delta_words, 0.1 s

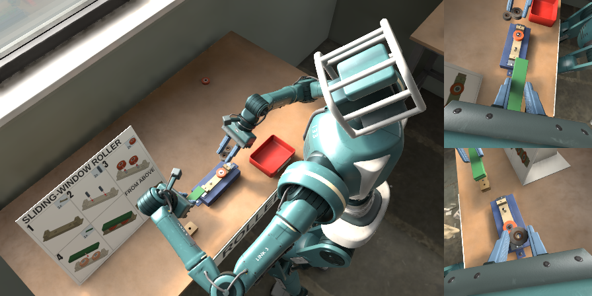R -4 1213 796, -51 75 -41, -64 -1 77, 35. L -118 1181 609, 38 81 44, 75 1 -66, 27. Base. Camera 1311, -1 83 56, 100 1 0

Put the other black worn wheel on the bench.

R right 25 down 7 away 43 cw 3 tipright 1 close 35 L right 0 close 26 B500500500
